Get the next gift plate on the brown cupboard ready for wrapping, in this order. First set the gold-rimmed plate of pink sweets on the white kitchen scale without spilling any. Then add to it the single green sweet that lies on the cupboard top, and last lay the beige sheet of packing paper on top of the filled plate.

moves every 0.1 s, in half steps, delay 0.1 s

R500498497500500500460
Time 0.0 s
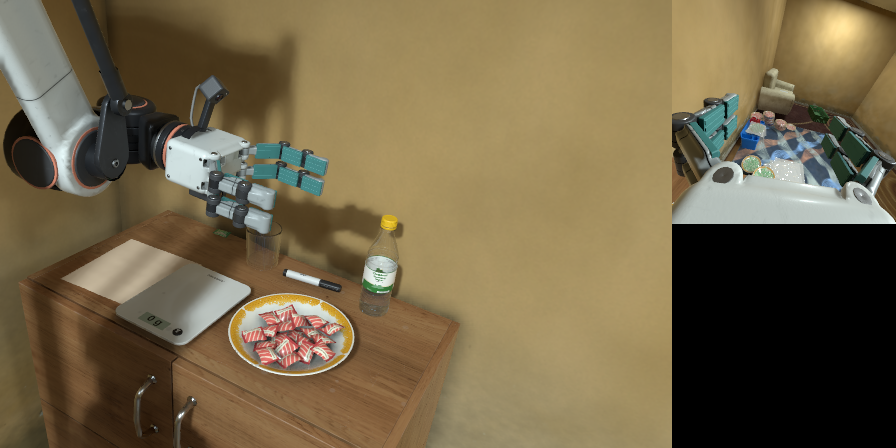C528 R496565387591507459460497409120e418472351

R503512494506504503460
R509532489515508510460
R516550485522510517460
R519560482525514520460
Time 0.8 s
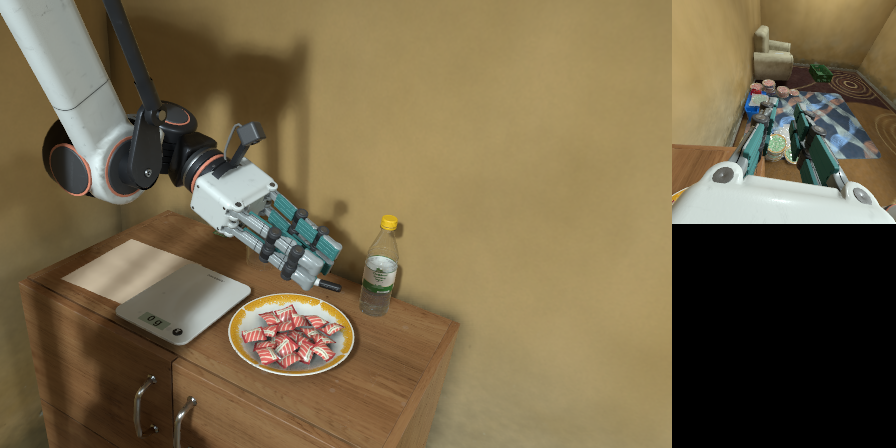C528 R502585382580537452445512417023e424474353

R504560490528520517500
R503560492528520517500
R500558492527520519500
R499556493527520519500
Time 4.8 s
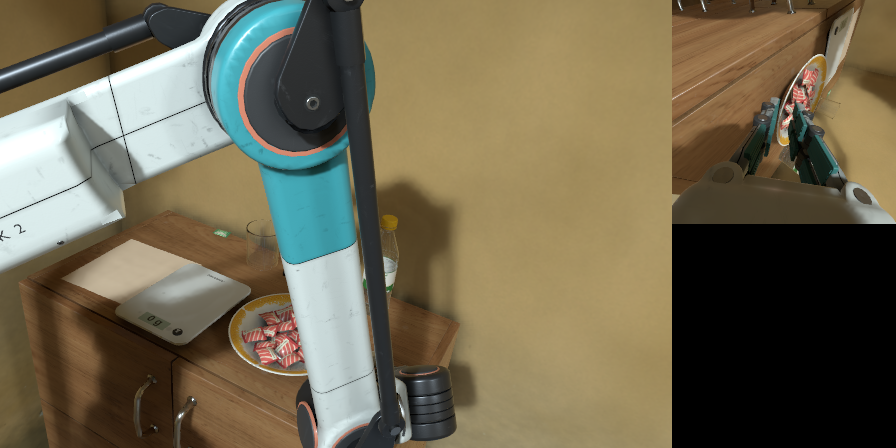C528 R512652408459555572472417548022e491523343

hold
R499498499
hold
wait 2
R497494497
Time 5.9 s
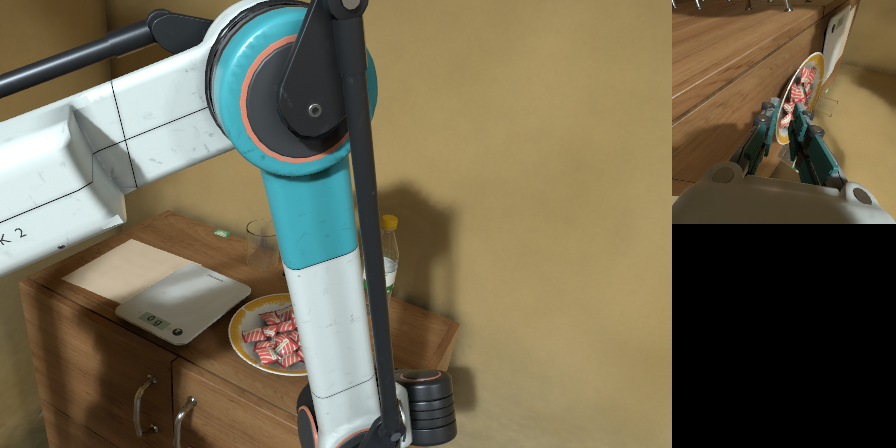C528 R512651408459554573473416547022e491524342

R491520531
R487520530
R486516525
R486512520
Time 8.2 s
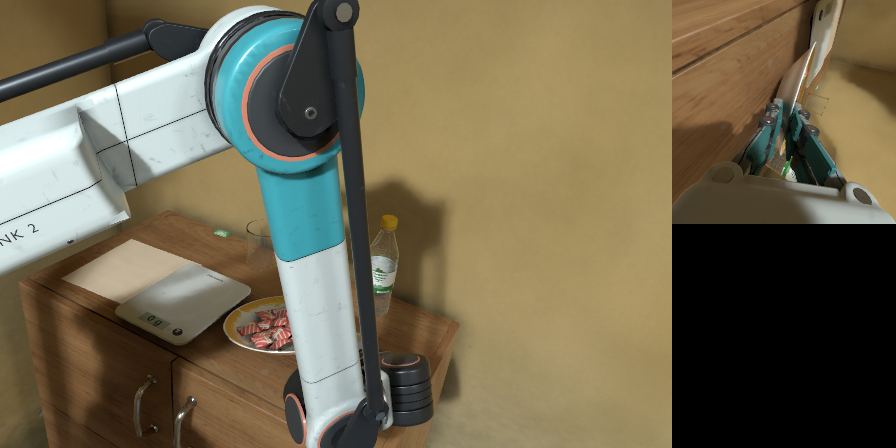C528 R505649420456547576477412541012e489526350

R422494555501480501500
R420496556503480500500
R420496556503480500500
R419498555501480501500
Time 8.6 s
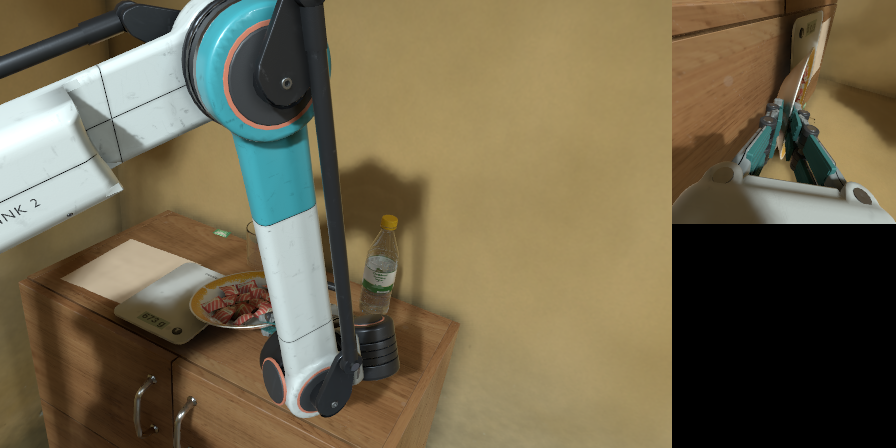C528 R488647433445546570472411537011e482525361

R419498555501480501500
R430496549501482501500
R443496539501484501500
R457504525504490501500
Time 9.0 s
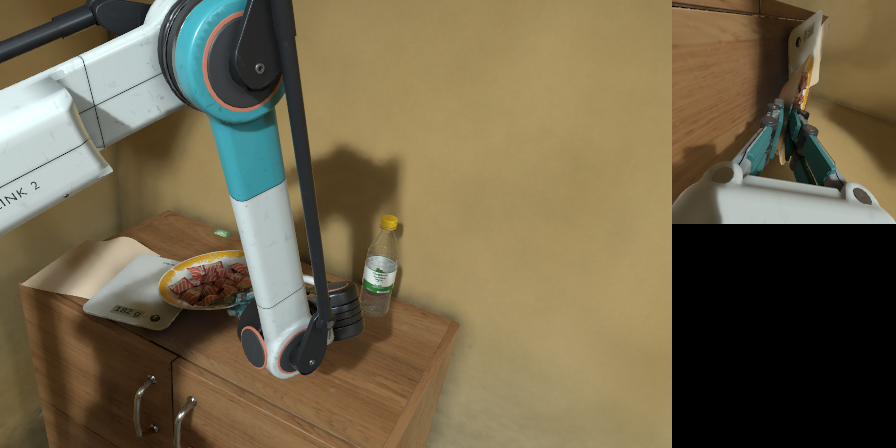C528 R472648446436548561466412533006e473525371

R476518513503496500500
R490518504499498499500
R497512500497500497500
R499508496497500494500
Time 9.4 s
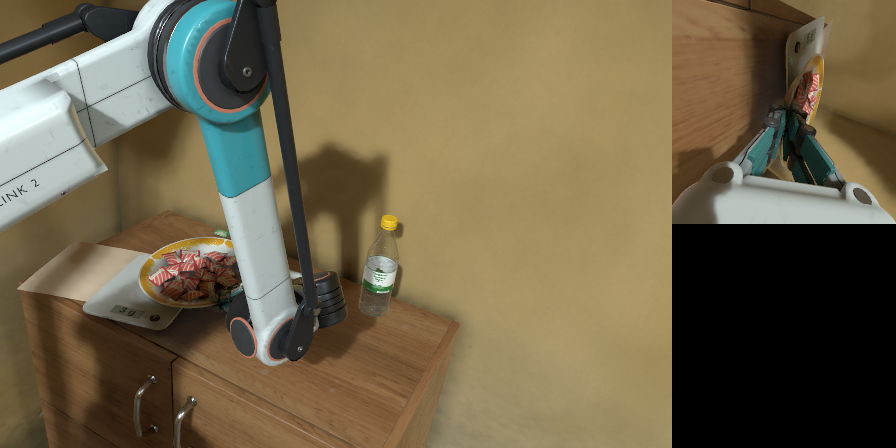C528 R465652450434550556462414533005e470527376

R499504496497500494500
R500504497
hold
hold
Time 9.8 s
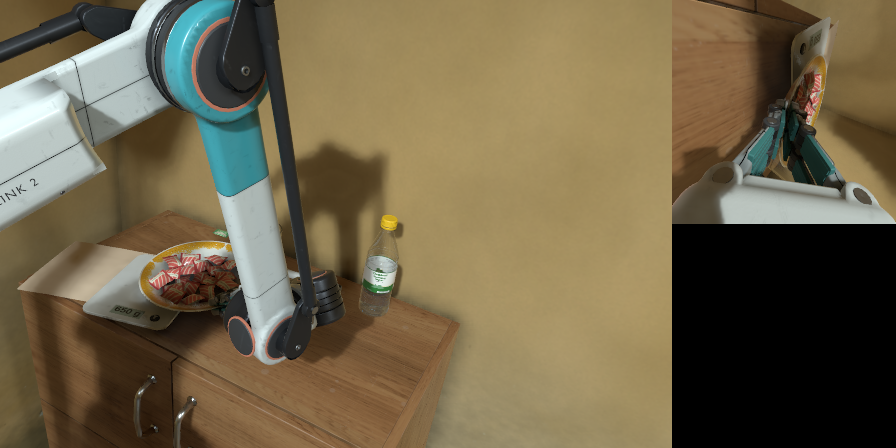C528 R465653450435552556461415535005e470528377

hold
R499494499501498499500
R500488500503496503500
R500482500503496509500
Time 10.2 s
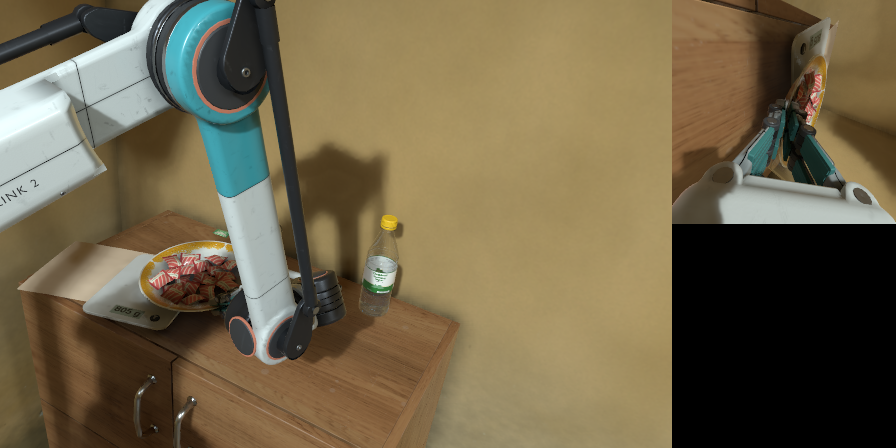C528 R465653450435552555462414535005e470528377

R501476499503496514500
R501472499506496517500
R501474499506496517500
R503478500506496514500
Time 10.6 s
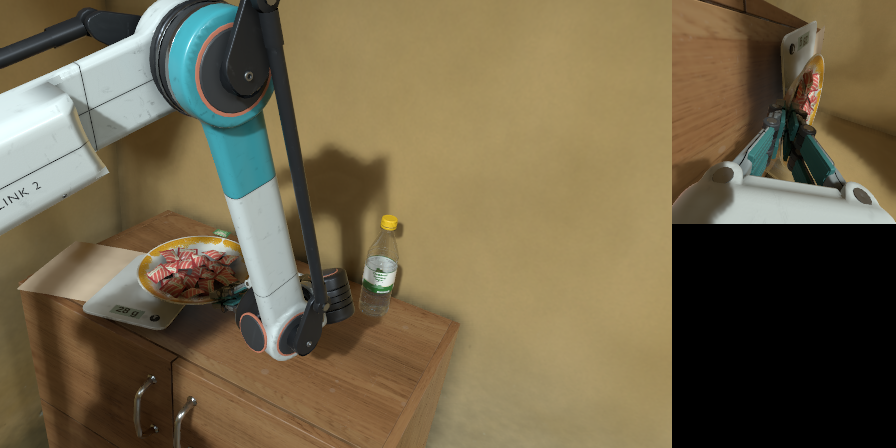C528 R465649450429546553467411533005e471529376

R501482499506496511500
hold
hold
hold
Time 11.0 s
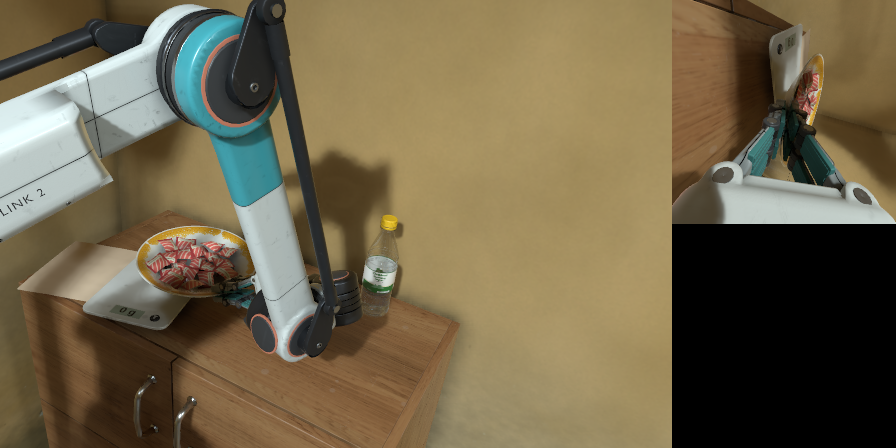C528 R466647450424540552473409530005e472531376

R484496501503498503500
R469498505501496501500
R453500510499494499500
R443500511499492499500
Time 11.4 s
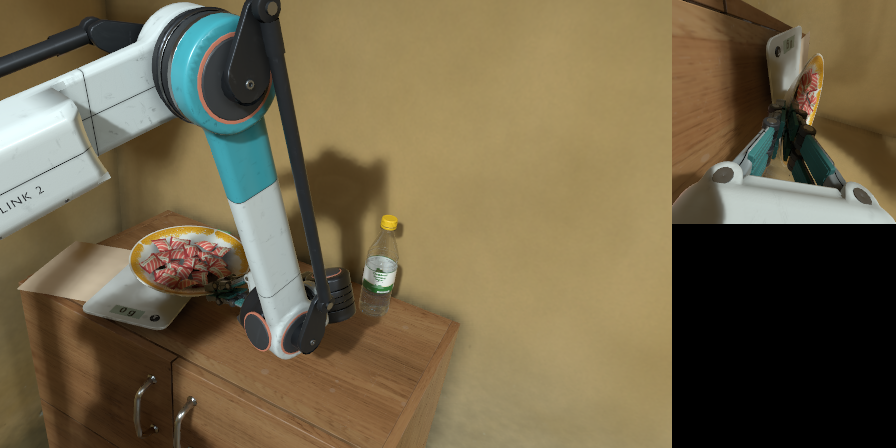C528 R461647452424541550472409531005e471530377

R445502509499492499500
R449504508497492497500
R463510505497494497500
R479518501497498497500
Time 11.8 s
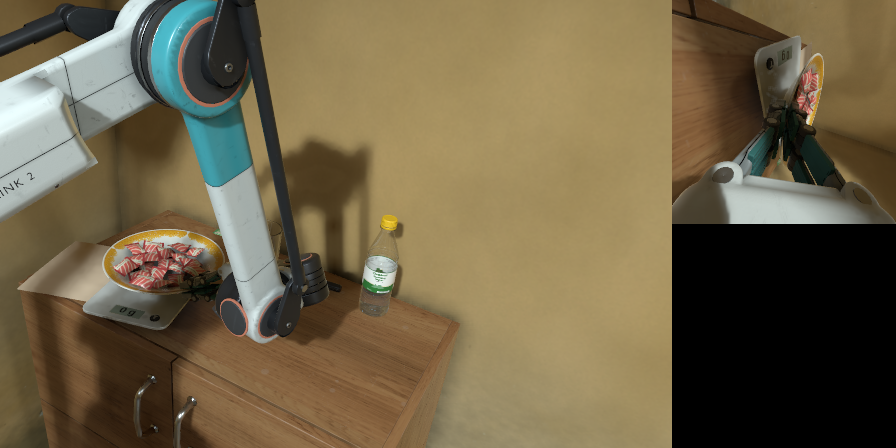C528 R450649454422546543466412532005e464529382

R490520499499500496500
R496516499499500496500
R499510499496500496500
R500506497496500496500
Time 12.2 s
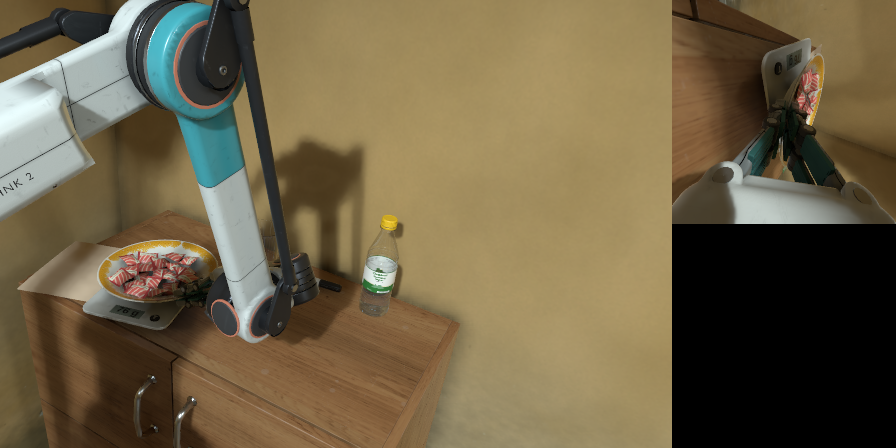C528 R448654455424550542463414535005e462530384

hold
hold
R499496499501500501500
hold
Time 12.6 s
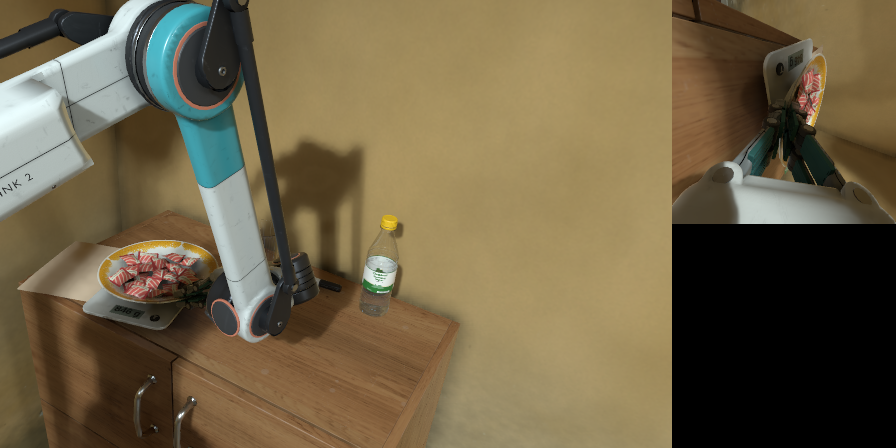C528 R448654455424550541463414536005e462531384

hold
hold
R500494497501500501500
hold
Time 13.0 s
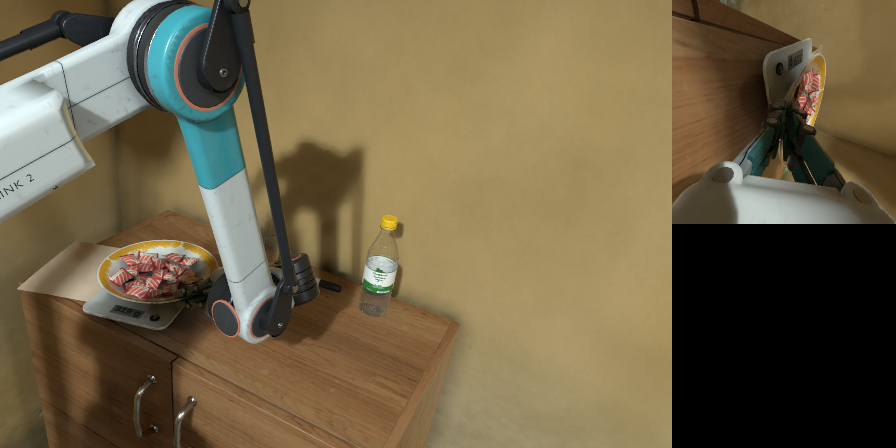C528 R448654455424550541463414536005e462531384

hold
hold
R500494497501500501500
hold
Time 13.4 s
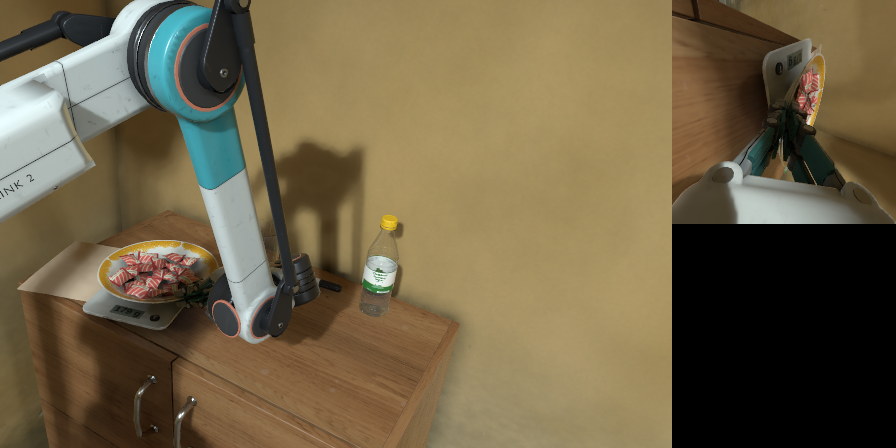C528 R448654455424550541463414536005e462531384

hold
hold
hold
R499498499500500500526
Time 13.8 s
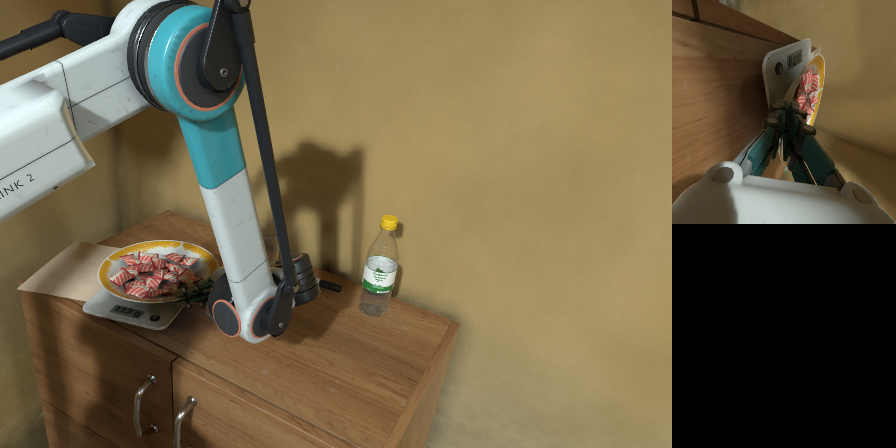C528 R448654455424550541463414536005e462530384

hold
hold
hold
hold
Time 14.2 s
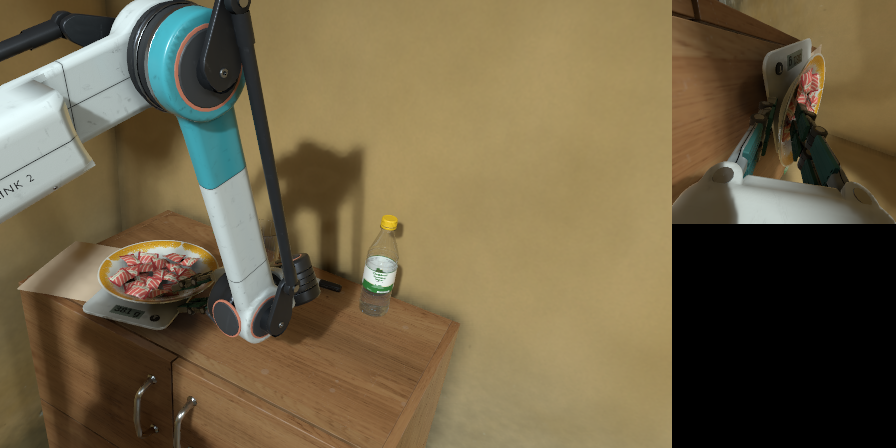C528 R448654455424550541463414536032e462531384

hold
R507494493499500496500
R521486485499500493500
R531474478500500494500
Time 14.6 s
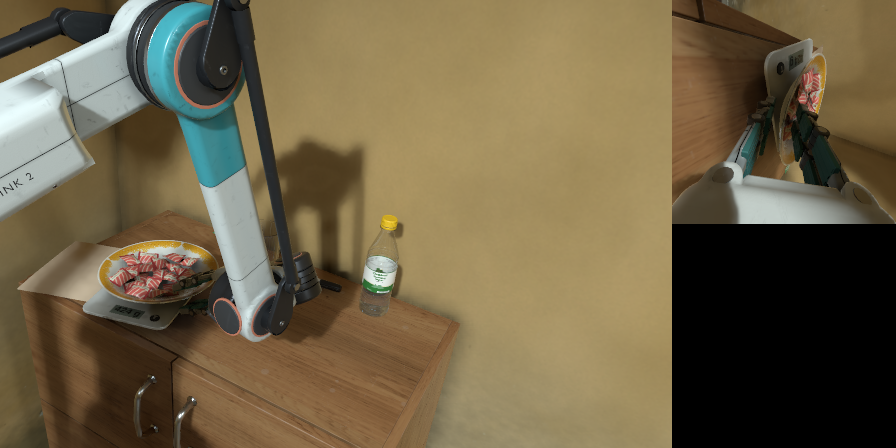C528 R449654454425552541462415536032e462530384

R534462478499498493500
R521454485497496486500
R499450496496494476500
R480452506496492467500
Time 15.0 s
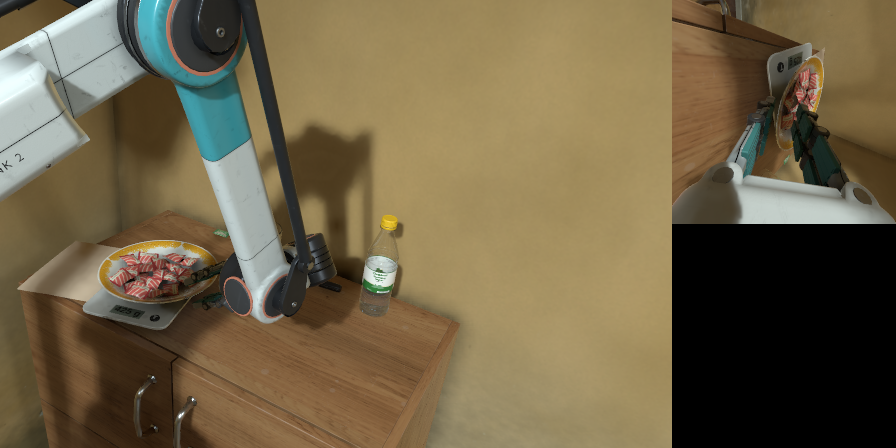C528 R455645450429559539453419537032e463521379

R469458511495490466500
R462468515493492465500
R456482518493492465500
R449492517493492465500
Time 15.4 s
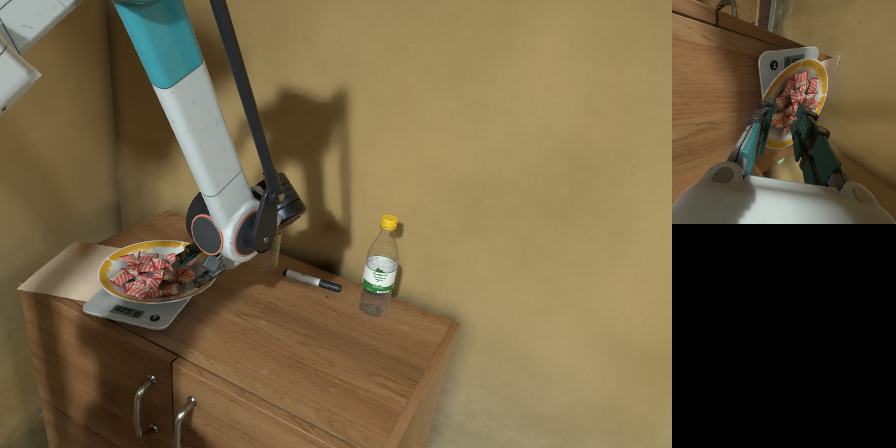C528 R448638454444577531432436536032e449504377

R446498519496492465500
R443498519496492465500
R445498518495492466500
R446498519493490465500
